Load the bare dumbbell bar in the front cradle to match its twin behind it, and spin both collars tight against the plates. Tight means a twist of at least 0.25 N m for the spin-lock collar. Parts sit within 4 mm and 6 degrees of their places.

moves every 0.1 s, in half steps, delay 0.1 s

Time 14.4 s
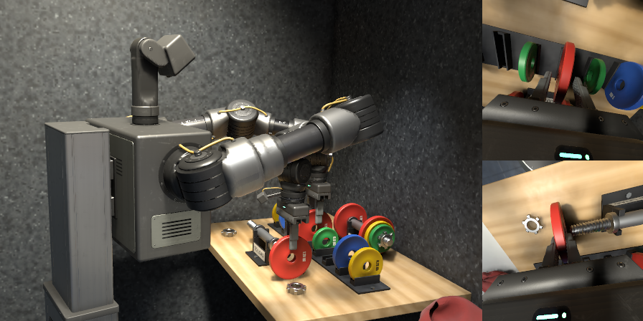C511 R536625588500600500465500594015e565531541 L561625652500600500466500594042e499544644

hold
L498498498500500500460
L498498498500500500460
L498498498500500500460
L498498500500500500462
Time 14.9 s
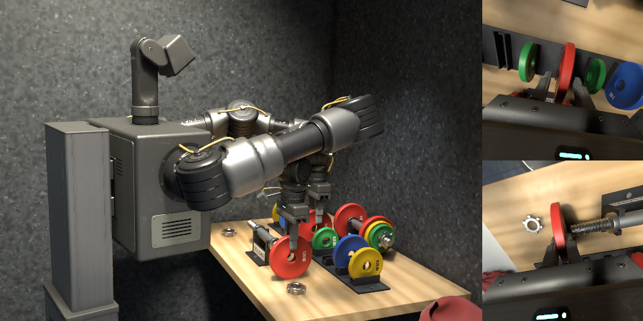C511 R536625588500600500465500594015e565531541 L561625651500600500466500594031e499544644

hold
hold
L498496500
L498488500
L496476498
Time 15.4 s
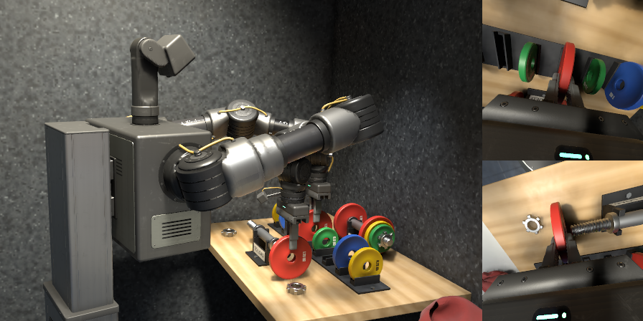C511 R536625588500600500465500594015e565531541 L561625651500600500466500594015e499544644

L492458498
L484444494
L462436487e469442541
L438444486e452436567
